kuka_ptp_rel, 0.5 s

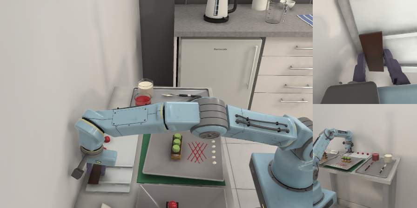R joints -22 60 -35 50 9 79 63, 768 113 26, 18 -1 -98, -98 -1 -18, 34. Torso joints 434. Camera 507 718 728, 6 -81 -58, -100 -6 -2

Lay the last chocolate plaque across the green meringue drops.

PTP_REL {A1 -2.22, A2 -7.03, A3 -0.89, A4 9.31, A5 -0.67, A6 -1.87, A7 -1.06}
GRIP(32.8)
